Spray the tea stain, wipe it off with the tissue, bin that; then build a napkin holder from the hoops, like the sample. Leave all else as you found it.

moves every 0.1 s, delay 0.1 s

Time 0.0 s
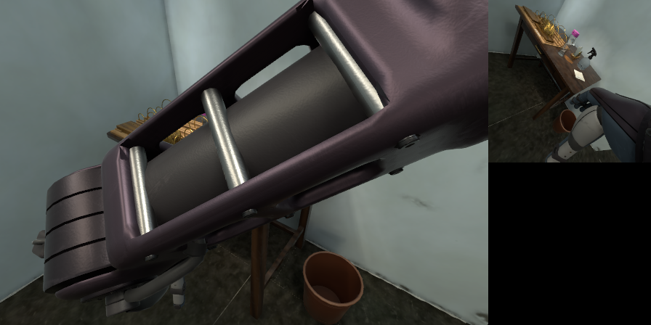C532 R487571299500600500523500597080t513490603i518589604m503590605r489590602l476588586e540494267 E514532

hold
R507501502e508502504
R518502505e520504507
R531503510
R541504513
R546504514
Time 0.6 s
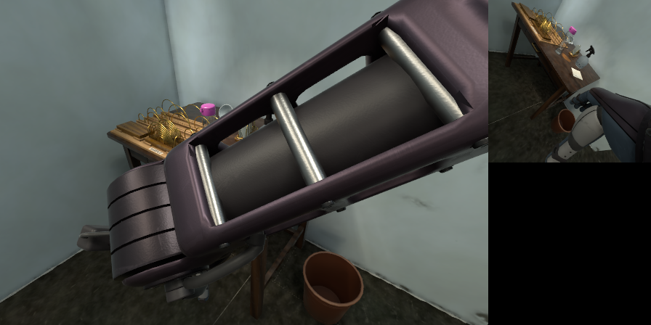C532 R495572302500600500522500597080t513490603i518589604m503590605r489590602l476588586e547495269 E514532

R547505515
R547505515e543509494
R546505515e542510491
R547504515e543513489
R547504515e544518490
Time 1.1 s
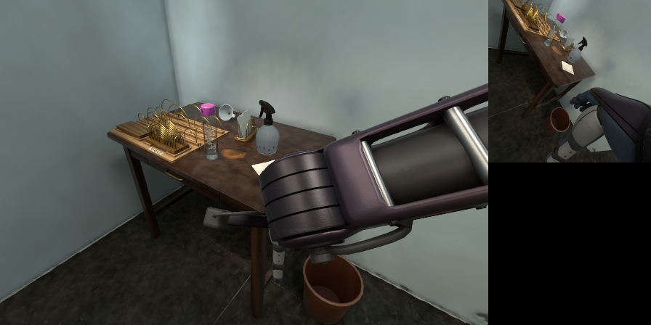C532 R520574310499600500522500597080t513490603i518589604m503590605r489590602l476588586e570500267 E514532

R541504513e539519491
R532504510
R521502507
R511501504
R505500502
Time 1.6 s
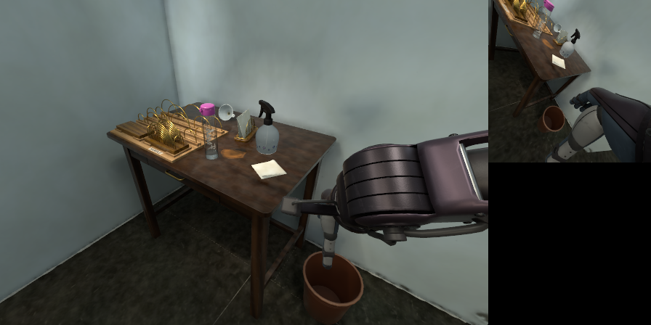C532 R537576316500600500522500597080t513490603i518589604m503590605r489590602l476588586e587508263 E514532

hold
hold
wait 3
R498499499
hold
hold
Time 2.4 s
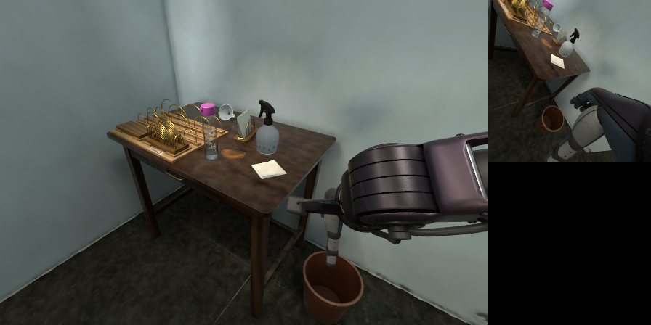C532 R537576316500600500523500597080t513490603i518589604m503590605r489590602l476588586e589508262 E514532

hold
R499499500
R498494500e500494500
R498486500e500486501
R499478500e500479500
R499474500e501477498
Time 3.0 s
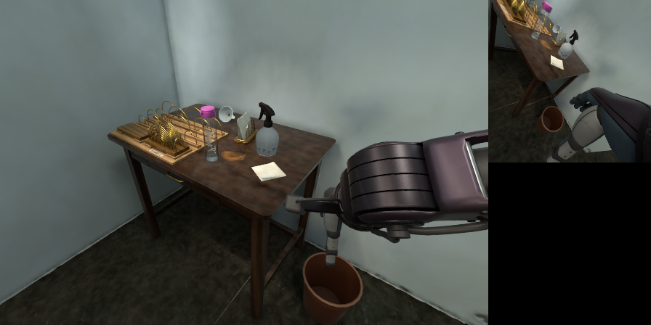C532 R537575316500600500523500597080t513490603i518589604m503590605r489590602l476588586e588509262 E514532

R499474499e501478498
R499477499e500478499
R499483500e500479502
R499491500e500487503
hold
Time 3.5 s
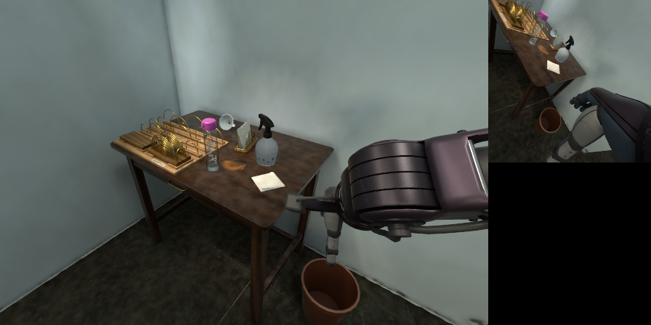C532 R537575316500600500523500597080t513490603i518589604m503590605r489590602l476588586e589509262 E514532

hold
hold
hold
hold
B501501500
B502505499
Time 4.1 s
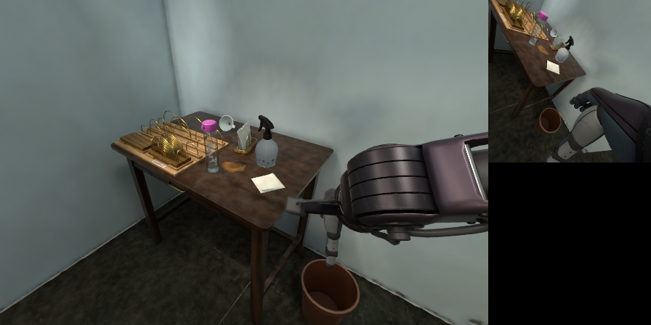C532 R537576316500600500523500597080t513490603i518589604m503590605r489590602l476588586e589508262 E514532

B505512498
B509519497
B512525497
B515532496
B517537495
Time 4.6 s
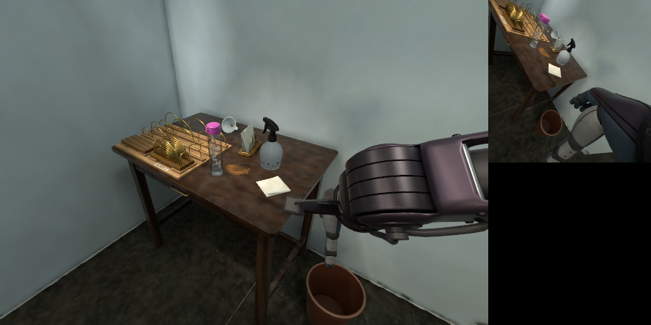C532 R537576316500600500523500597080t513490603i518589604m503590605r489590602l476588586e589508262 E514532

B520542494
R499500500 B522547493
B525552492
B526556492
B528559492
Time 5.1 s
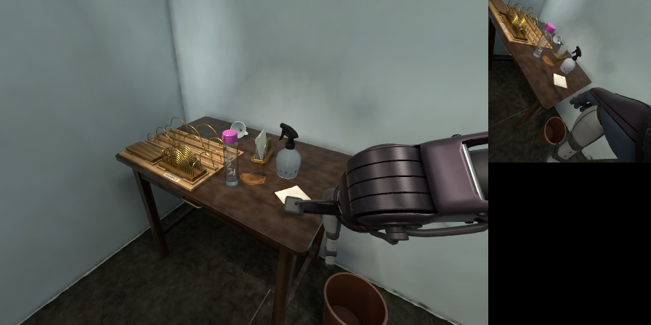C532 R537576316500600500523500597080t513490603i518589604m503590605r489590602l476588586e591508261 E514532

B529561492
B530563491
B530565491
B531566491
B531565491
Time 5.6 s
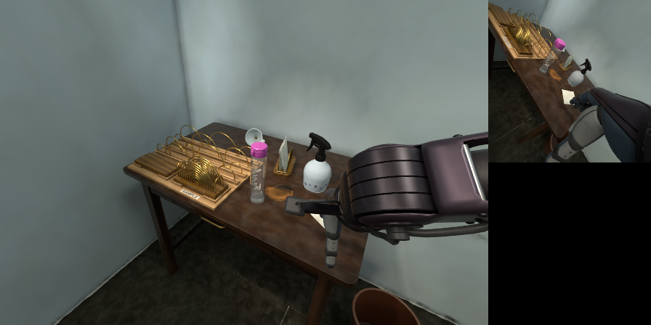C532 R537576316500600500523500597080t513490603i518589604m503590605r489590602l476588586e591508261 E514532

B530564491
B530564491
B529562491
B528560491
B526556492
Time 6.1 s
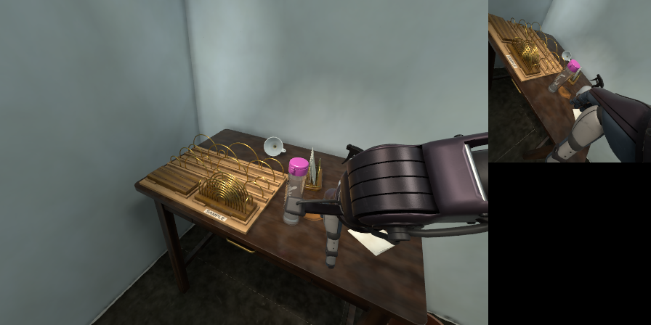C532 R537576316500600500523500597080t513490603i518589604m503590605r489590602l476588586e592508260 E514532

B525552493
B523547493
B520542494
B517537495
B515532496
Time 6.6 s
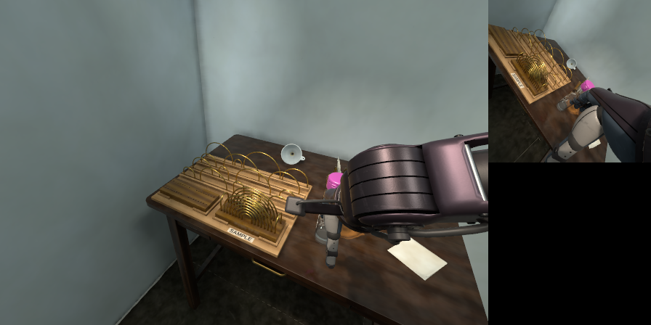C532 R537576316500600500523500597080t513490603i518589604m503590605r489590602l476588586e591508261 E514532

B512526496
B509519497
B506513498
hold
hold
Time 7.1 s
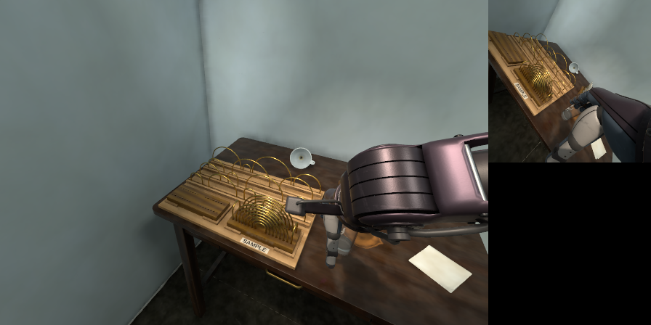C532 R537576316500600500523500597080t513490603i518589604m503590605r489590602l476588586e589508262 E514532

hold
hold
hold
R494501504502501506500t500502501i500498501m500498500r500498500l500498501
R490502508503502513500t500505502i500497501r500497500
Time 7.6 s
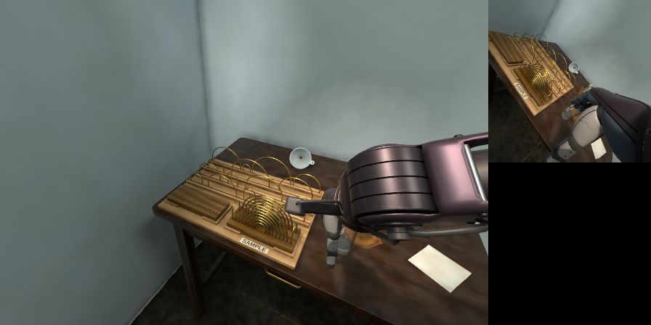C532 R537576316499600500523500597080t513490603i518589604m503590605r489590602l476588586e589508262 E514532

R486504513505503522500t500518504i500491503m500495501r500497500
R483505517507505529500t500506501i500496501m500497500
R481505518507508536500t500498499i500501500m500499500
R482504517505509541500e527541502
R484503514502510544500t500494499i500503499
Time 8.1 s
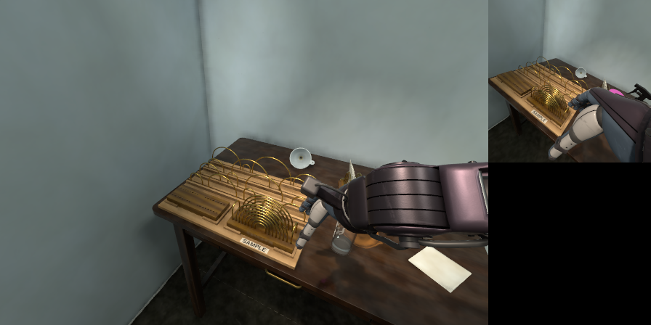C532 R528578324454588511531504595076t512497605i518584606m503586605r490587602l476586587e597520265 E514532

R486503510500511545500
R487504504496510546500
R486505499492507545500
R484504494488505545500
R483503490486503544500e509552494
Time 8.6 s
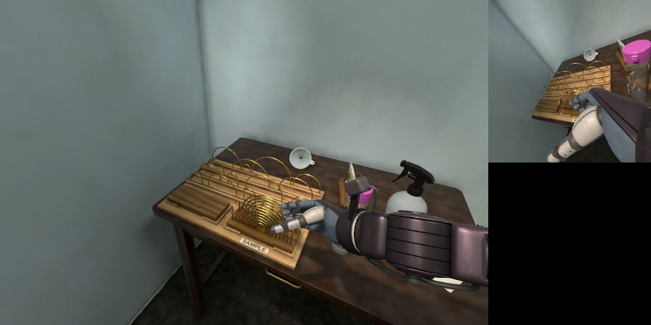C532 R519578327407531519530538588080t512493604i518586605m503586605r490587602l476586587e609547264 E514532

R481501486483500543500e505550493
R480498483481496541500e499556493
R480495483480494540500e495556493
R481493482479493539500
R483490482479492539500
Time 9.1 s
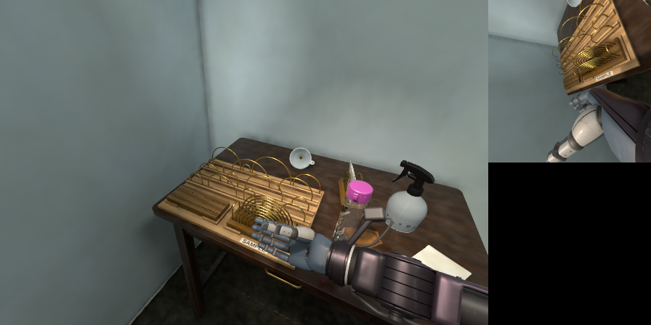C532 R510575319408466516485572568080t512493604i518586605m503586605r490587602l476586587e610574262 E514532

R485487483479490538500
R488484484478489538500
R491482486478488537500
R495481488479487537500
R498480490480486538500
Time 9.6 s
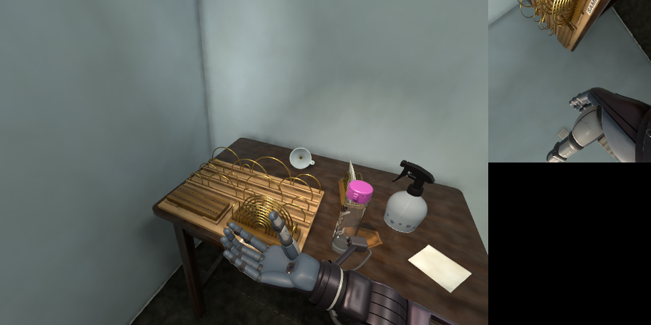C532 R506565312443422525428562532080t512493604i518586605m503586605r490587602l476586587e603596258 E514532

R503479493480485538500e482526497
R506479495481485537500e481524497
R511480498482485537500e482521498
R514482500483484538500e480521497
R518484503484484538500e479521497
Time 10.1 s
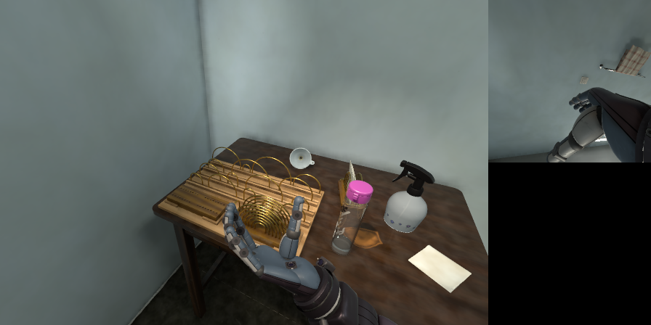C532 R511554310492412548400506494080t512493604i518586605m503586605r490587602l476586587e594609257 E514532

R520487505485484538500
R524490508486485538500
R526493510487485538500
R527497511489485538500
R528500512490486539500
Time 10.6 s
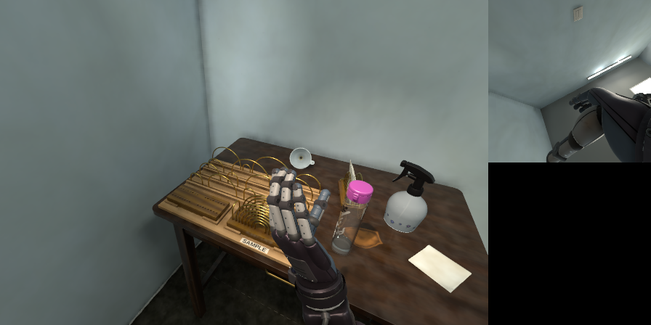C532 R525550315528436572425439475080t512493604i518586605m503586605r490587602l476586587e583618255 E514532

R529504513492486539500
R530508514493487539500
R530512515494488539500
R529515515495488539500
R527518515496489539500
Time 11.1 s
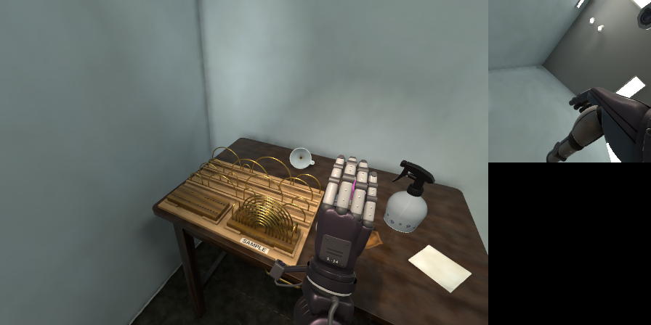C532 R541555323540473587489404475080t512493604i518586605m503586605r490587602l476586587e572625254 E514532

R527521515497490540500e477508499
R525525515498490540500e481506500
R523527515500491540500e480505500
R520529515500493540500e471507498
R518531515501494540500e466507497
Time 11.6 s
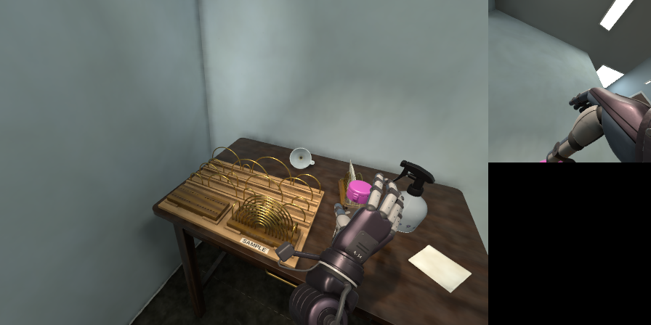C532 R554568331532503595559421483080t512493604i518586605m503586605r489587602l476586587e561629253 E514532

R516533515502494540500
R513534514502495539500
R510531512502496536500e480501501
R506526509502497531500e489500503
R504519507502499523500e498499504
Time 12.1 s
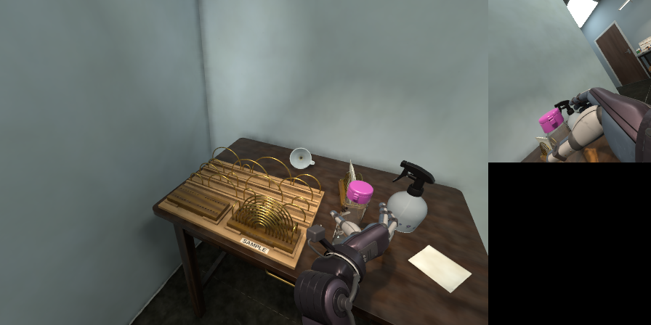C532 R561585338515516598597477489080t512493604i518586605m503586605r489587602l476586587e546632251 E514532

R503514506501499516500e499499503
R502508504501499510500e499500501
R500505501501499506500
R499502500
hold
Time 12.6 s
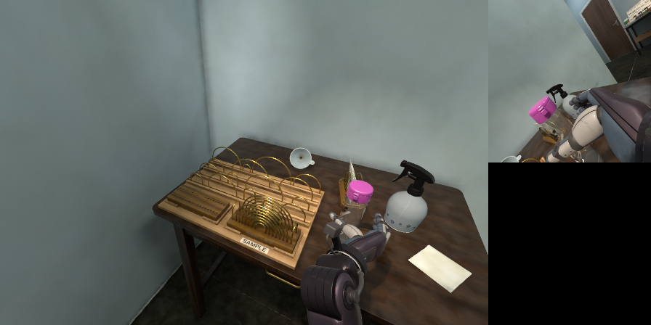C532 R562591340509517598600500491080t512493604i518586605m503586605r489587602l476586587e545632252 E514532

hold
R507505499499500500500
R514511501
R512512512
R506508524500500500500
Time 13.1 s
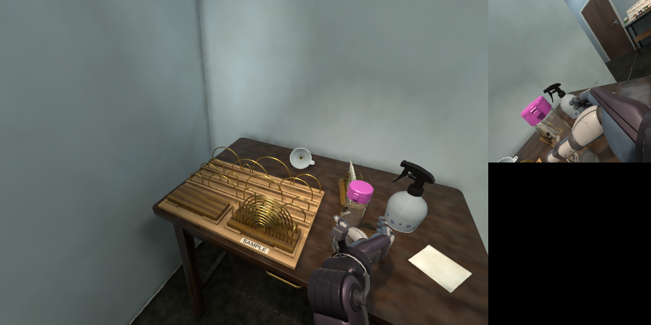C532 R566594341509518598600500491080t512493604i518586605m503586605r489587602l476586587e547632251 E514532

R502505526e503493516
R501503520e504494513
R501502512
R499501506
R499500502
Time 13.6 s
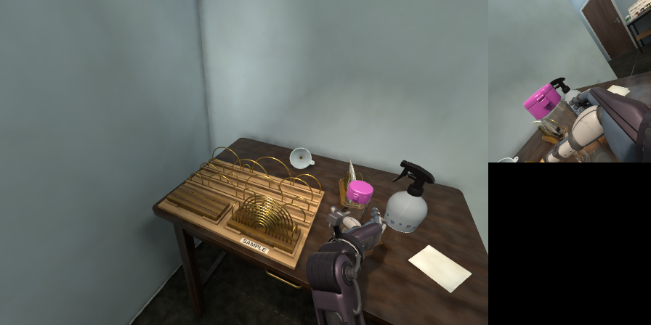C532 R567596351509518598600500491080t512493604i518586605m503586605r489587602l476586587e548630257 E514532

hold
hold
Rt500506500i500494500m500495500r500495500l500499501
hold
Ri500495500r500495500
Rt500504500i500495500m500495500r500495500l500497501
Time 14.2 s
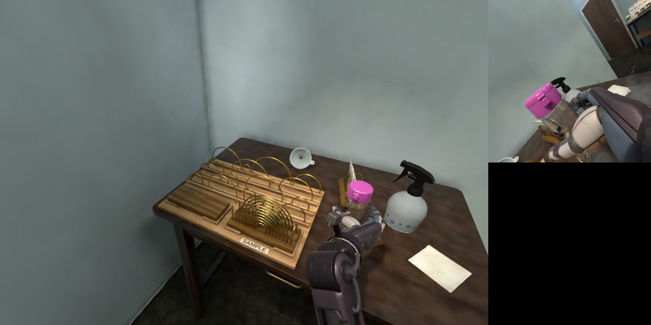C532 R567596351509518598600500491071t513498605i518580605m503582605r490582602l476585587e548629257 E514532

Rt500505500i500494500m500495500r500495500l500496502
Rt500506500m500495500r500495500l500498501
Rt500505500i500495500m500495500r500495500l500498501
Rt500505500i500494500m500495500r500495500
Rt500505500m500495500r500495500l500498501
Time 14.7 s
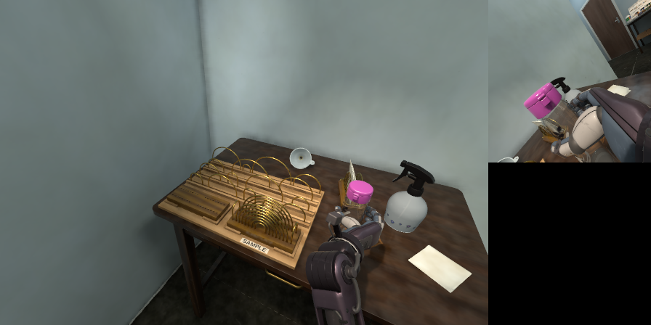C532 R567596351509518598600500491057t513505604i518573605m503575605r490575602l476581589e548629257 E514532

Rt500505500i500495500m500495500r500495500l500497501
Rt500505500i500495500m500495500r500495500l501489502
Rt499500500i500495500m500495500r500495500l501498501
Rt500499500i500501500m500495500r500495500l500492501
Ri500501500m500495500r500495500l500494500
